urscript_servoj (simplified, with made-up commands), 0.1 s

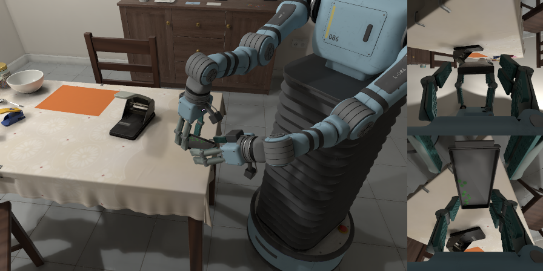R joints 67 -13 34 -16 -101 87, 562 -142 145, 5 -18 -98, 98 20 2, 54. L joints 45 -11 50 52 -75 -76, 546 -77 140, 19 -86 -47, 98 22 0, 84. Torso joints 326. Camera 925 398 666, -48 -62 -62, -80 61 1
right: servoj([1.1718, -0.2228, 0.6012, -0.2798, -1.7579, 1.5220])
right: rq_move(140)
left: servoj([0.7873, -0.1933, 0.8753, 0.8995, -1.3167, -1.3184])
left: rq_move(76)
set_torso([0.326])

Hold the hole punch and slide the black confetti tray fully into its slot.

right: servoj([1.1724, -0.2225, 0.6000, -0.2793, -1.7573, 1.5222])
right: rq_move(151)
left: servoj([0.7898, -0.1929, 0.8651, 0.9015, -1.3121, -1.3241])
left: rq_move(147)
